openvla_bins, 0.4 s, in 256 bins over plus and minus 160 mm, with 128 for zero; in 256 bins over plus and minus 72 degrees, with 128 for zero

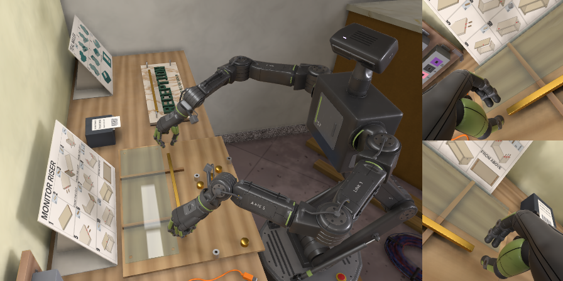R -172 10 1394, -6 77 64, -98 10 -20, 20, tips 15 29 125, 24 64 126, 7 65 126, -10 40 66, -22 39 59. L -81 275 1085, -5 76 65, 97 -11 20, 20, tips 15 -29 124, 24 -64 125, 7 -65 125, -10 -40 66, -22 -38 59. Base. Camera 984, 1 -76 -65

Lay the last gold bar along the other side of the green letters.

126 130 129 128 128 128 54 128 128 128 128 128 128 128 128 128 128 128 128 128 128 128 126 129 129 128 128 128 54 128 128 128 128 128 128 128 128 128 128 128 128 128 128 128 128 128 128
